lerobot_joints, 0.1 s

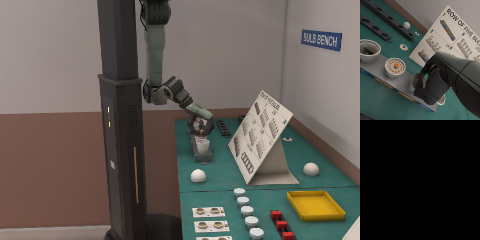R joints 103 -19 131 36 -98 -64, 144 -274 78, 0 0 -100, 87 -49 0, 1, tips 22 41 128, 25 68 130, 8 54 75, -14 52 67. Torso joints 699. Base. Camera -734 -1529 593, 50 82 -28, 85 -53 -2
{"j1.pos": 102.8, "j2.pos": -18.6, "j3.pos": 130.5, "j4.pos": 35.5, "j5.pos": -97.8, "j6.pos": -63.8, "grip.pos": 1, "thumb_x.pos": 22.5, "thumb_y.pos": 40.9, "thumb_z.pos": 128.1, "index_x.pos": 24.9, "index_y.pos": 67.6, "index_z.pos": 130.4, "middle_x.pos": 8.3, "middle_y.pos": 54.2, "middle_z.pos": 75.2, "ring_x.pos": -14.3, "ring_y.pos": 52.2, "ring_z.pos": 67.1, "t1.pos": 699.1, "forward.pos": 0.0, "left.pos": 0.0, "turn_left.pos": 0.0}

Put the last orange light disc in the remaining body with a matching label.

{"j1.pos": 102.8, "j2.pos": -18.6, "j3.pos": 130.5, "j4.pos": 35.5, "j5.pos": -97.8, "j6.pos": -63.8, "grip.pos": 0, "thumb_x.pos": 22.5, "thumb_y.pos": 43.4, "thumb_z.pos": 127.1, "index_x.pos": 24.9, "index_y.pos": 64.1, "index_z.pos": 128.9, "middle_x.pos": 8.3, "middle_y.pos": 53.4, "middle_z.pos": 75.8, "ring_x.pos": -14.3, "ring_y.pos": 52.3, "ring_z.pos": 67.2, "t1.pos": 699.1, "forward.pos": 0.2, "left.pos": 0.0, "turn_left.pos": 0.0}
